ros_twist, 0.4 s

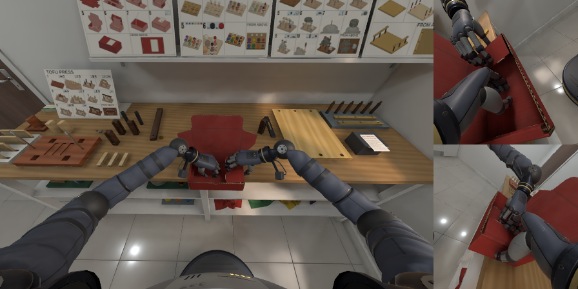R 478 -90 902, 4 28 -96, 11 95 28, 63, tips 15 8 125, 21 84 126, 4 88 125, -13 83 122, -27 80 109. L 484 35 856, 0 -2 -100, -6 100 -2, 18, tips 16 -33 122, 21 -65 124, 4 -67 124, -12 -69 121, -27 -72 110. Base. Head 0 48. Camera 126 -1 1472, 67 0 -74, 0 -100 0

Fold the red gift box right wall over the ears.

right_twist: {linear: {x: -0.003, y: -0.009, z: -0.033}, angular: {x: -0.38, y: 0.05, z: 0.06}}
right_gripper: {position: 0.051}
right_thumb: {thumb_x: -0.001, thumb_y: 0.015, thumb_z: 0.000}
right_index: {index_x: 0.000, index_y: -0.005, index_z: 0.000}
right_middle: {middle_x: 0.000, middle_y: -0.012, middle_z: 0.000}
right_ring: {ring_x: 0.000, ring_y: -0.004, ring_z: 0.000}
right_little: {little_x: 0.000, little_y: 0.005, little_z: 0.000}
left_twist: {linear: {x: 0.000, y: 0.000, z: 0.000}, angular: {x: 0.00, y: 0.00, z: 0.00}}
left_gripper: {position: 0.028}
left_thumb: {thumb_x: 0.000, thumb_y: 0.000, thumb_z: 0.000}
left_index: {index_x: 0.000, index_y: 0.000, index_z: 0.000}
left_middle: {middle_x: 0.000, middle_y: 0.000, middle_z: 0.000}
left_ring: {ring_x: 0.000, ring_y: 0.000, ring_z: 0.000}
left_little: {little_x: 0.000, little_y: 0.000, little_z: 0.000}
cmd_vel: {linear: {x: 0.000, y: 0.000}, angular: {z: 0.000}}
head: {pan: 0.00, tilt: 0.00}
